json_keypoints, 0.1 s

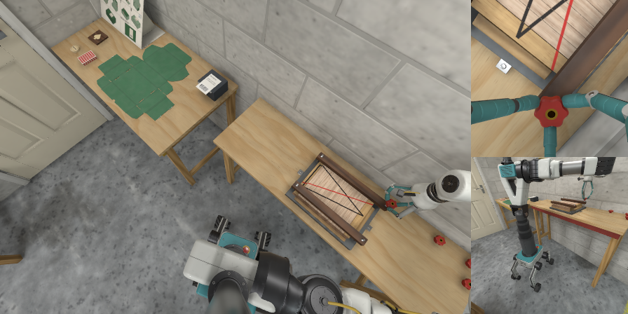R 435 -502 934, 0 0 -100, 97 -26 0, 30, tips 0 -19 198, 18 12 199, -20 12 199. Base. Head 20 69. Camera 107 7 1785, 34 13 -93, 34 -94 -1
{"arm": {"points": [434.4, -501.1, 1054.4, 410.8, -495.2, 934.3, 459.0, -508.0, 934.5], "thumb": [0.0, -19.0, 197.8], "index": [17.9, 11.9, 198.7], "middle": [-19.9, 12.5, 199.2]}, "base": [0.0, 0.0, 0.000], "head": [0.342, 1.197]}

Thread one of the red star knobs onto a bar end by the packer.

{"arm": {"points": [433.7, -500.8, 1048.8, 409.3, -494.5, 928.7, 459.3, -507.9, 929.0], "thumb": [0.0, 9.0, 187.8], "index": [-27.1, -8.1, 176.7], "middle": [26.0, -13.7, 174.2]}, "base": [0.0, -0.1, 0.000]}
